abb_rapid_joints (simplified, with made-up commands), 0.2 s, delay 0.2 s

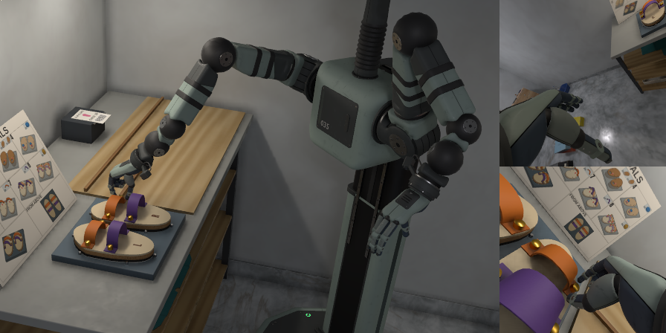R joints 112 5 2 84 27 2 34, 595 -324 63, 0 -1 -100, 71 -71 1, 14, tips 12 21 105, 13 58 106, 6 37 59, -9 34 55. L joints 159 1 -75 134 -57 -13 -44, 327 416 297, -1 -1 -100, -100 -1 1, 81, tips 13 10 103, 18 -89 104, 3 -90 105, -11 -90 102. Torso joints 764. Base. Camera 1247 1149 1051, -52 -71 -48, -83 55 9
T_ROB_R: MoveAbsJ [111.9,5.1,2.5,83.6,27.2,2.4,33.7], v10, fine, tool0;
T_ROB_R: g_MoveTo 14.1;
T_ROB_R: Set_thumb [12.4,20.8,104.9];
T_ROB_R: Set_index [12.7,57.8,105.8];
T_ROB_R: Set_middle [5.7,37.1,59.5];
T_ROB_R: Set_ring [-8.6,33.7,55.0];
T_ROB_L: MoveAbsJ [158.9,1.4,-75.1,134.0,-56.8,-13.0,-44.1], v10, fine, tool0;
T_ROB_L: g_MoveTo 80.6;
T_ROB_L: Set_thumb [12.6,10.3,103.3];
T_ROB_L: Set_index [17.7,-89.0,104.3];
T_ROB_L: Set_middle [3.4,-89.5,105.3];
T_ROB_L: Set_ring [-10.5,-90.1,102.1];
Set_torso [764.3];
Set_base [0.0,0.0,0.0];

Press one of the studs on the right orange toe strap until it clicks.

T_ROB_R: MoveAbsJ [117.3,5.2,2.4,86.8,27.6,0.5,32.8], v150, fine, tool0;
T_ROB_R: g_MoveTo 14.3;
T_ROB_R: Set_thumb [12.5,20.3,104.9];
T_ROB_R: Set_index [12.3,57.9,105.8];
T_ROB_R: Set_middle [5.2,37.1,61.4];
T_ROB_R: Set_ring [-8.6,33.7,55.2];
T_ROB_L: MoveAbsJ [159.0,1.4,-75.2,134.0,-56.8,-13.0,-44.2], v10, fine, tool0;
Set_base [0.1,0.2,0.0];
